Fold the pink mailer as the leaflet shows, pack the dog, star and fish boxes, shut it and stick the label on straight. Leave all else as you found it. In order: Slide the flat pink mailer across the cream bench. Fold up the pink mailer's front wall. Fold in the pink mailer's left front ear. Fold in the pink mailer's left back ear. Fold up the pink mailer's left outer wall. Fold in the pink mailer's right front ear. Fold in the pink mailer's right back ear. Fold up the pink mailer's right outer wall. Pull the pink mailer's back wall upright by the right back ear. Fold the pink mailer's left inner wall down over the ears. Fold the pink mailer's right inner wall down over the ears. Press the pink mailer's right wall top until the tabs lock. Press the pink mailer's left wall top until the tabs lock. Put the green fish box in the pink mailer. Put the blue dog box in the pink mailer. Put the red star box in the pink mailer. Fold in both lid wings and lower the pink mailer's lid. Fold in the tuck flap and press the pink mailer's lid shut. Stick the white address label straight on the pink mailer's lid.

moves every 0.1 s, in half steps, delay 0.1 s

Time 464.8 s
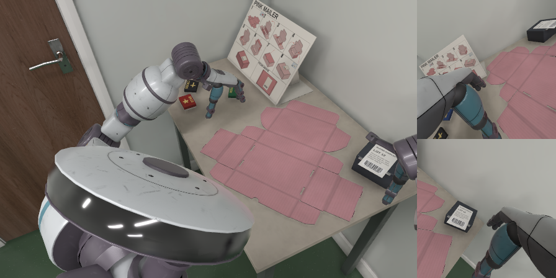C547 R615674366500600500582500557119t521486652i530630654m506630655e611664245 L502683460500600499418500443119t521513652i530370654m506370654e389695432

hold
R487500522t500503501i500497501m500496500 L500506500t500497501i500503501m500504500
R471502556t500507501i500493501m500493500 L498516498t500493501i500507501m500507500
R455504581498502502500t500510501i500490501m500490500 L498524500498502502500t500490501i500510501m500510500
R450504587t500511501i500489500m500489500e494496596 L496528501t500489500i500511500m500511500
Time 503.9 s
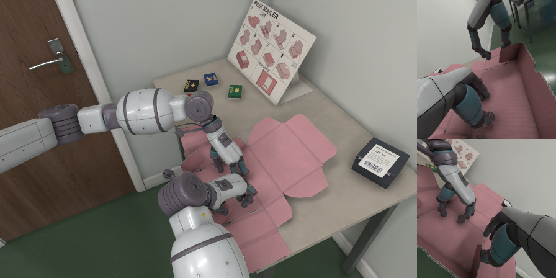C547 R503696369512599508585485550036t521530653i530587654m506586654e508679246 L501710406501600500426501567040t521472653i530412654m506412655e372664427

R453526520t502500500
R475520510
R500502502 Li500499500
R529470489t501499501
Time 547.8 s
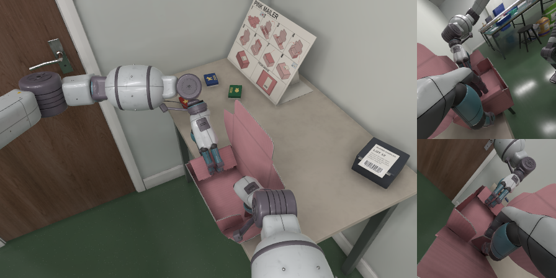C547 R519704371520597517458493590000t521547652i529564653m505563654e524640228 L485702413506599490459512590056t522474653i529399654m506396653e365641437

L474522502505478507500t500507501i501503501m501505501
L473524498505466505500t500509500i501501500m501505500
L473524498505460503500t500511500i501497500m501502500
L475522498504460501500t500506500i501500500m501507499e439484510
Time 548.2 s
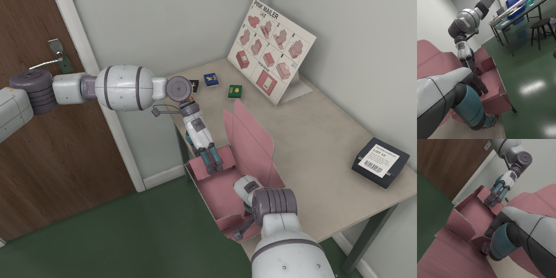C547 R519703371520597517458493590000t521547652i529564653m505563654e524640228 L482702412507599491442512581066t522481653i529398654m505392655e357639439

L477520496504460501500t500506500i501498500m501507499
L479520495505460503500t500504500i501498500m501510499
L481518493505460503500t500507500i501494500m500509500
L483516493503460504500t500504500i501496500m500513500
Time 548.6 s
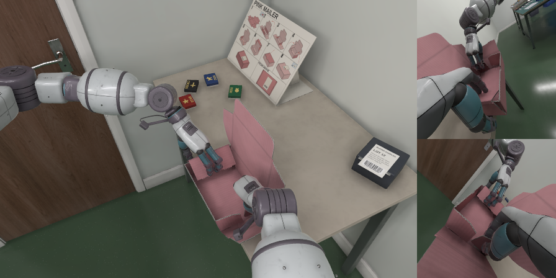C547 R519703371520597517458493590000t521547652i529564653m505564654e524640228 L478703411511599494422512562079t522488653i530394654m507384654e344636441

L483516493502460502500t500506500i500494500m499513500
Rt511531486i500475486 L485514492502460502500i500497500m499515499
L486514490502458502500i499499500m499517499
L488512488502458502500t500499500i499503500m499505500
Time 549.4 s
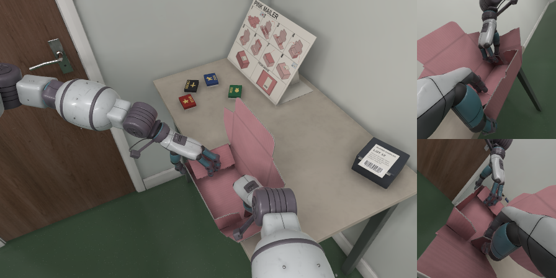C547 R519703372520597517458493590000t521547652i529563653m505564654e524640228 L475704405517599502403516518082t522489653i529393654m508379654e333634441

L506508499499490496500t500495500i500504500m498508500
L507508505499500496500t500494500i500505500m498509501
L505508507499506496500t500493500i500505500m498509501
L505508507499506496500t500493499i500505500m498509500
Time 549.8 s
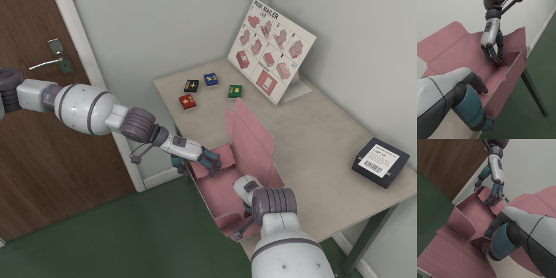C547 R519703372520597517458493590000t521547652i529563653m505564654e524640228 L477705404521598503403520514074t522484653i529397654m507382654e332637440

L505508507499504496500t500491499i500505500m499509500
Lt500494500i500502500
Lt500499500i500498500m500506500
hold
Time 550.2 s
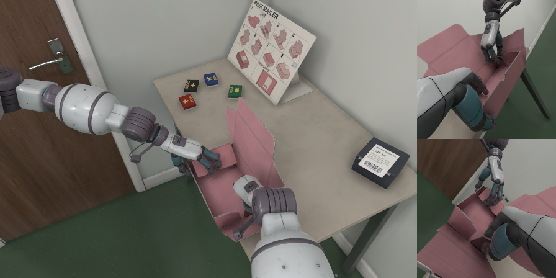C547 R519703372520597517458493590000t521547652i529563653m505564654e524640228 L477705405524597502404523517068t522482653i529402654m506385654e331637440

L500502502498500502500
L502488502492500503500
L507474503489498506500
L505470507492498503500t499496500i500503500m499505500
L503478508t499495500i500504500m499505500
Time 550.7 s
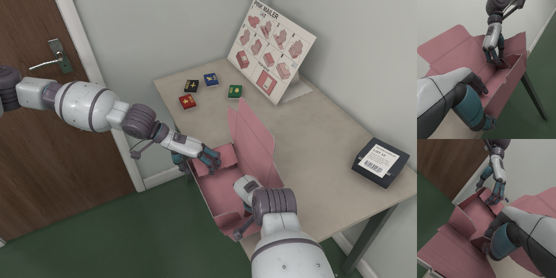C547 R519703372520597517458493590000t521547652i529563653m505564654e524640228 L478702405522597498404522516068t522482653i529399654m506389654e332635440

L503490508498502498500t500494500i500505500
L507498505499506496500t500493499i500505500m500505500
Lt500492499i500505500m500505500
Lt500491499i500505500m500505500
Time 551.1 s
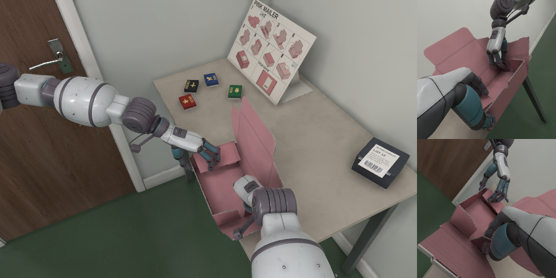C547 R519703371520597517458493590000t521547652i529563653m505564654e524640228 L478699406523597496404524517059t522478653i529404654m505393654e331633441

Lt500491499i500506499m500506500
Lt500490499i500506499m500506500
Li500505499m500506499
Lt500496500
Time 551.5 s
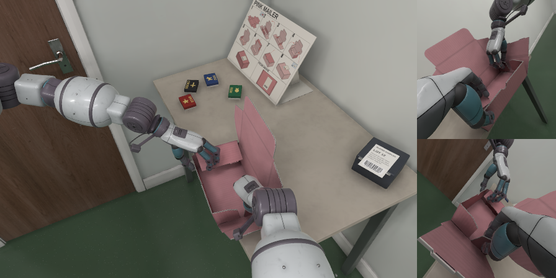C547 R519703371520597516458493590000t521547652i529563653m505564654e524640228 L478699406524597496405524518045t522470652i529411654m506399654e331633441

Lt500499500i500501500m500503500
L502504500t500501500i501499500
Li501499501
L500504500498500502500t500501500i500498501
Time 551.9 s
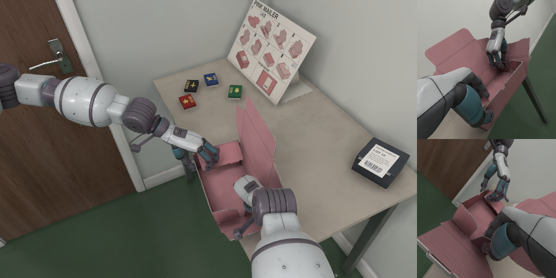C547 R519703371520597516458493590000t521547652i529563653m505564654e524640228 L478699406524597496405524518040t522468652i529414653m506402654e331633441

Lt500502501
Lt500512501i500491500
L502504502500500500500t500509501i500494500m500504500
Lt500511500i500492500m500501500
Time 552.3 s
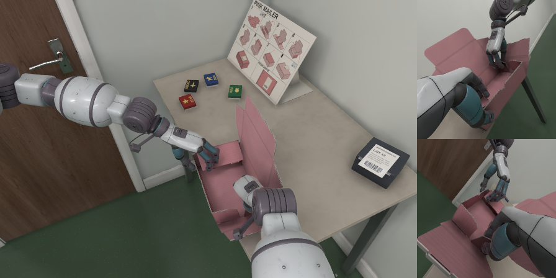C547 R519703371520597516458493590000t521547652i529563653m505564654e524640228 L478699406523597496404524517045t521471653i530411654m506402654e331633441

Li500496500
hold
Lm500499500
R502514498 L502502500500494502500i500499500
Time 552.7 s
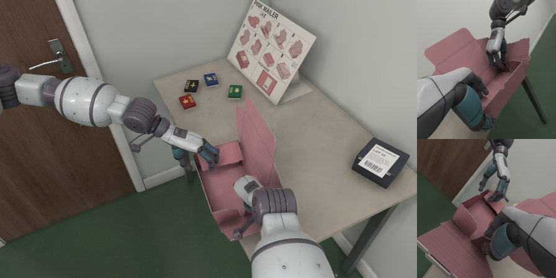C547 R519703371520597516458493590000t521547652i529563653m505564654e524640228 L478699406523597496404524518058t521482653i530403654m506403654e331633441

R500518498 L507502495500482502500e508504501
R500522498 L511502490499470504500e514518498
R500526498 L514500489499464504500e517530495
R500526498 L517502491501464504500e523534494
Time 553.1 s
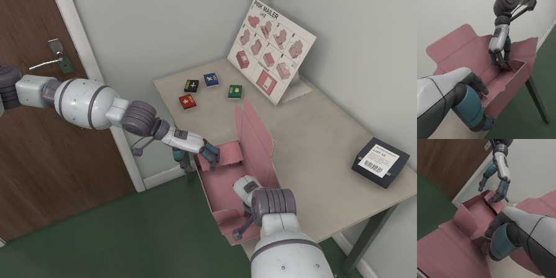C547 R519704371520597517458493590000t521547652i529563653m505564654e524640228 L479699405522597498403522507060t521482653i530402654m506402654e333635441

R500526498t505534484i500481490 L519502491501464504500e534532494
L519502493501464504500e536528496
L519500493500464502500m500499501e540524495
L519502495500468502500e540520495
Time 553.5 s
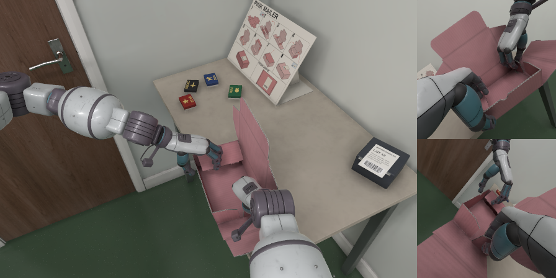C547 R518704371520597517458493590000t520548652i527564653m505564654e524641228 L482699403519598503404520481060t521482653i530402654m506402654e339641439

L520504497500482502500e532516495
L518506501
L517506503
L513506504
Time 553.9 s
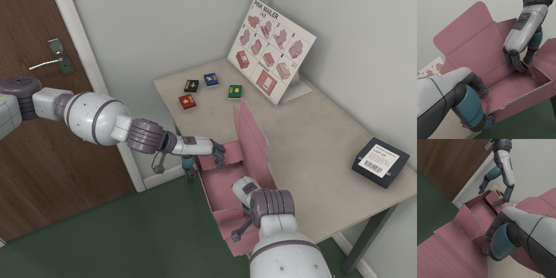C547 R518704371520597517458493590000t519548651i526565653m505564654e524640228 L485699402518598506407519467061t521483653i530402654m506402655e345644439

Lt500498500
L506504501
Lm500499499
Lt501497500
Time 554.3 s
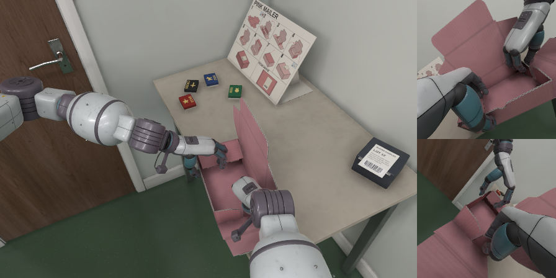C547 R518704371520597517458493590000t519548651i526565653m505564654e524641228 L486699403518598506407519467062t521484653i530402654m506402655e346645438

hold
hold
L508510501496500511500t501497500
L512514500491500520500t501496500m500501500
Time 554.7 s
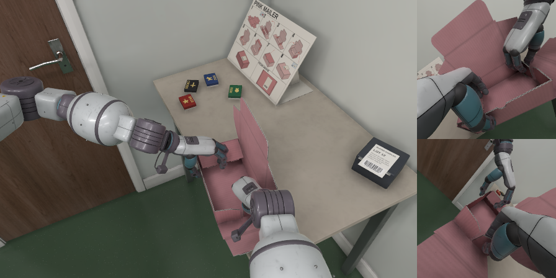C547 R518704371520597517458493590000t519548651i526565653m505564654e524641228 L487699403518598506407519468061t521483653i530402654m506401654e346645438

L512518500490500524500
L509524505492500526500t502496500m500501501
L506524513492500524500
L503522518493500519500m500500501
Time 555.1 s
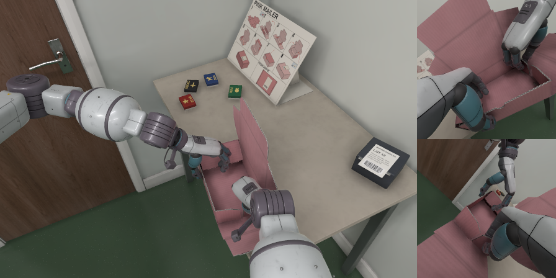C547 R518704371520597517458493590000t519548651i526565653m505564654e524641228 L487702402503600501406503467060t521482653i530402654m506402654e354643438

L502514514496500511500
hold
L503504504
hold
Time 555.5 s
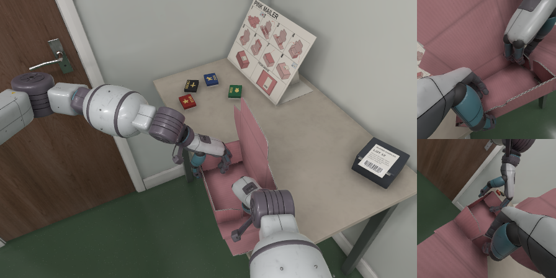C547 R518704371520597517458493590000t519548651i526565653m505564654e524641228 L487704404494600498406494467059t522481653i530402654m506402655e357642438

L503506504
L500512512500504500500
L497518521500510502500t499498500e488492504
L494518527500518502500
L492512528500524500500t499500500i500499500m499499500
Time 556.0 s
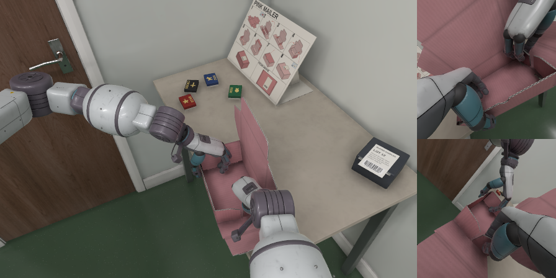C547 R518704371520597517458493590000t519548651i526565653m505564654e524641228 L486706407494600498404493472059t522481653i530402654m506402655e356641439

L490508524500530500500t499501500
L487504518498534502500t499502500
L488502514498538502500t500504500i500498500m499498500
L488502514500538502500t500503500i500499500m499500499
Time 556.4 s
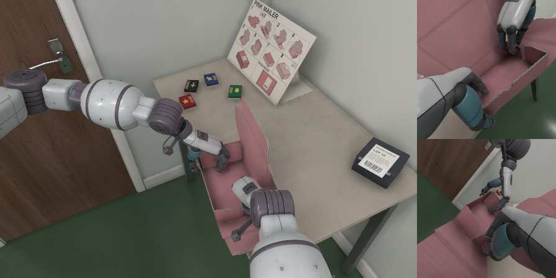C547 R518704371520597517458493590000t519548651i526565653m505564654e524641228 L484707411492600500400492494061t521482653i530401654m506400655e352639439

L490502516500536500500t500505500i500496500m500497499
L493502517500534498500t500502500i500499500m500500499e492490503
L495502517498534498500t500505500i500496500m500497500e494492503
L497502519500534498500t500504500i500496500m500496500e496498501
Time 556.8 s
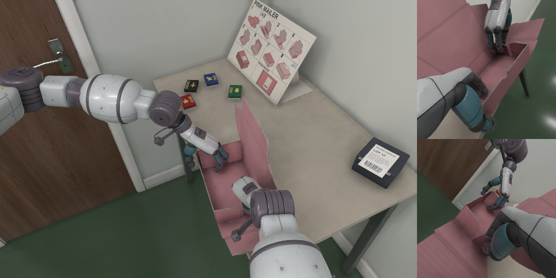C547 R518705371520597517458493590000t519548651i526565653m505564654e524641228 L482707414493600502402493520068t521486653i530398654m506397654e349638440

L501502518500534498500m500496500e504502499
L505504517498536498500t500501500i500499500m500498500e512504498
L507504517498536498500
L509504515500536500500t500497500i500502500m500499500
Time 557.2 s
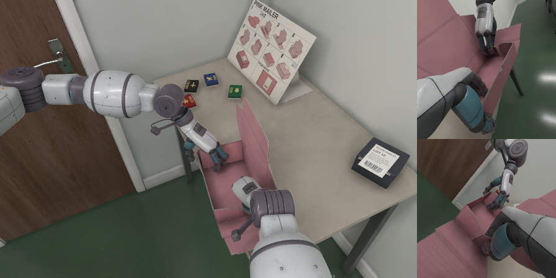C547 R518704371520597517458493590000t519548651i526565653m505564654e524641228 L481707417496600502410495544075t521489653i530395654m506393654e350638440

L510504513500530500500t501496500i500503500m500501500
L511504508498526500500t501487500i500508500m500504500
L511504508498524500500t501483499i500511500m500507500
L511504506500524500500t500490499i500506500m500504500
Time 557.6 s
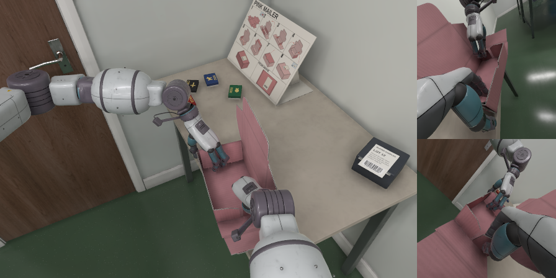C547 R518704371520597517458493590000t519548651i526565653m505564654e524641228 L483708419497600502422496562064t522481653i530400654m506394654e354640439

L513504506500524500500t500493499i500506500m500507500
L511504506500524500500t500495499i500506499m500508499
L511504506498524500500t500499500i500503500m500506500e530500495
L511504506498526500500i500502500m499505500
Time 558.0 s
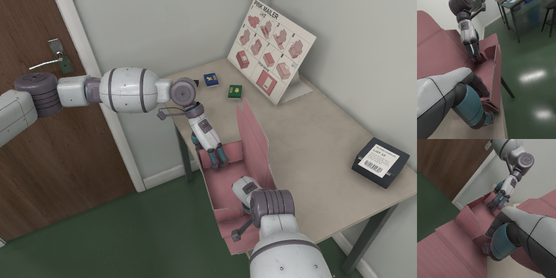C547 R518704371520597517458493590000t519548651i526565653m505564654e524641228 L485708420498600503434497575045t522471652i530409654m506401654e360642438

L511504506498528500500t500500501i500501500m499504500
L513504504498528498500t500499500i500502500m500504500
L511504504498530500500t500498500i500502500m500504500
L511504504498530500500t500498500i500503500
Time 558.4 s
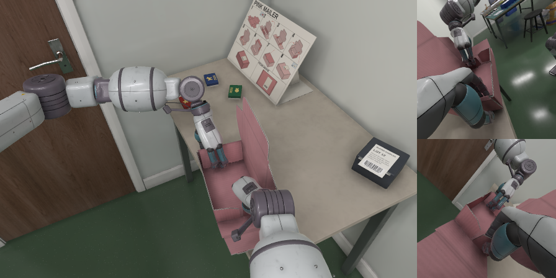C547 R518704371520597517458493590000t519548651i526565653m505564654e524641228 L487708421500600501451499587043t522471653i530411654m506405654e367643436

L513504504498530500500t500498500m500503500
L511504504498528500500t500498500i500503500m500503500
L509504503500518500500t500498500i500503500
Lt500498500m500502500
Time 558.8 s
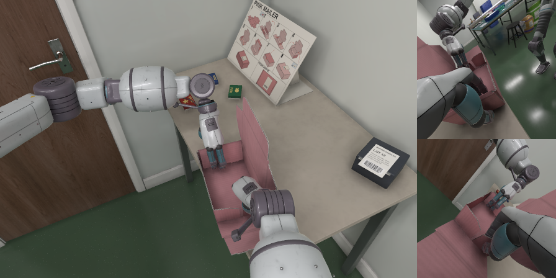C547 R518705371520597517458493590000t519548651i526565653m505564654e524641228 L489708421501600499470501595038t522469653i530412654m506409654e375644434

Lt500497500i500503500m500502500
Li500503500m500502500
Lt500498500i500504500m500502500
Lt499505501i500499500m500502500
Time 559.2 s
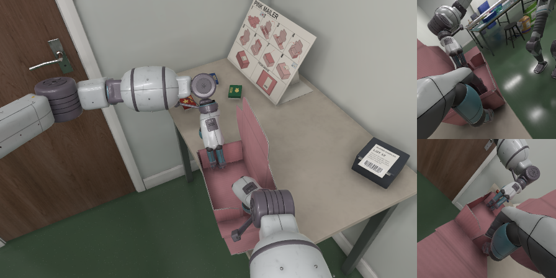C547 R518704371520597517458493590000t519548651i526565653m505564654e524641228 L489708421501600500471501596033t522466653i530414655m506411654e376644434

Li500499500m500502500
L503502504
hold
hold
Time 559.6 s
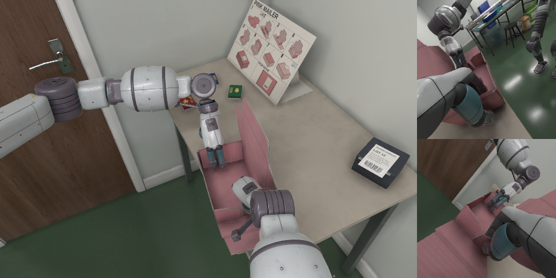C547 R518704371520597517458493590000t519548651i526565653m505564654e524641228 L489708421501600500471501596038t521471653i530413655m506412655e376644433

hold
L505506503496506499500t500496500i500502500
L507506503491510497500t501489498i500507499m500504499e519502495
L505508503492508499500t502478495i500514497m500507498
L503506506496504499500t502476493i499516496m500508498
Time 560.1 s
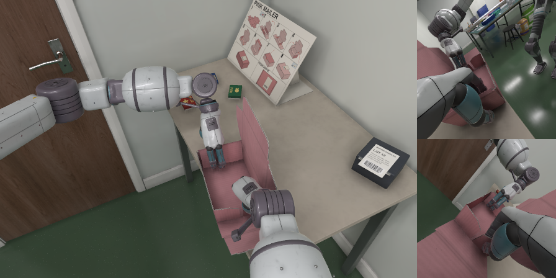C547 R518705371520597517458493590000t519548651i526565653m505564654e524641228 L489709421502600497475504597033t522467653i530414655m506413654e378644433

L501506506498502500500t503472490i499519494m500509497
L503504504t502474489i499515494m500507497
L504504501t502475489i500516494m500509497
L504504499502500502500t502478491i500516495m500506499
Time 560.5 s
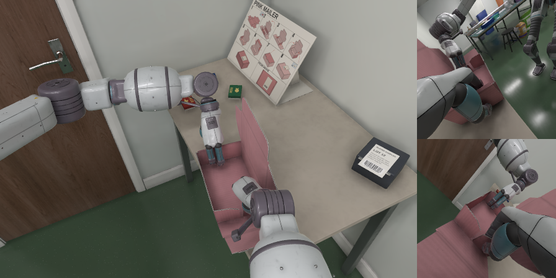C547 R518705371520597517458493590000t519548651i526565653m505564654e524641228 L489709423502600495476506597006t523451649i529427652m506423651e379644432

Lt502478491i500517494m500505499
L502502500t502477491i500518494m500506499
Lt502475489i500519492m500507498
Lm501508498
Lt501474489i499521492m501509497
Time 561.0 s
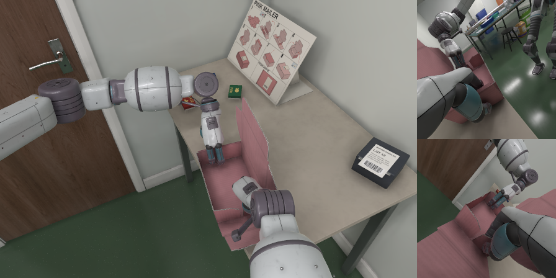C547 R518705371520597517458493591000t519548651i526566653m505564654e524641228 L489709423501600496476505597003t523450650i530427653m506426652e379644432

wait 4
R504514497 L504508501
R504508497t505525490i503482492m502491495 L504510501
Rt502509497i501494498m501497498
Rt500499500i499500500m499500500
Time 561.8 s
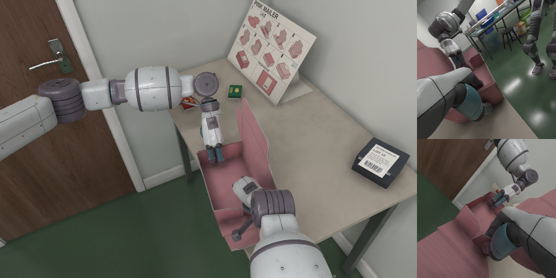C547 R519704371520597516458493591000t520548651i528566654m506564654e524641228 L489709423501600495476505597003t523450651i529427653m506427652e379644432

Ri498500500m499500500 Lm500509496
Rt499499500i499500500m499500500
Ri500500499m500501499
Rt500497500i499502499m500503499
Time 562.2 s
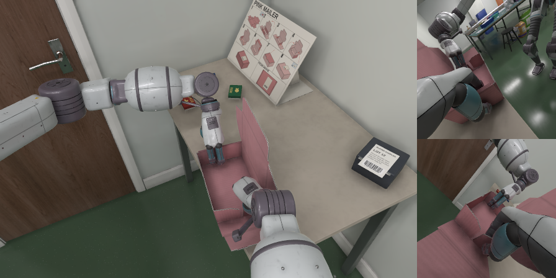C547 R519705371519597516458493590000t519546652i526568654m505566655e524641228 L489709423501600495477505597003t523450651i529428653m506427652e379644432

Rt501492500i500507499m500509499 Li500520492m501510495
Rt501488501i501513500m501514500 L500510500
Ri503513501
Rt501496501i503506501
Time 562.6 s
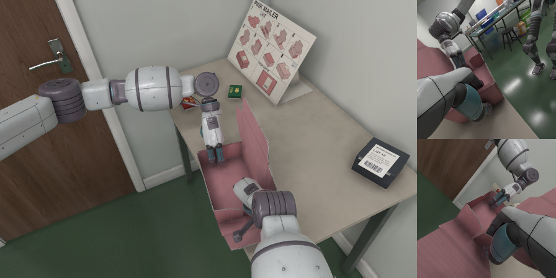C547 R519706371519597516458493591019t520538652i526577653m505577654e524641228 L490709423501600495476505597003t523451651i531428653m507427652e379644432

R500500502i503501501 Lt500474489
R500498502t501497501i502501501m500503501 L500510500
R500490502t501495500i501504500m500504500
R500474500t501496500
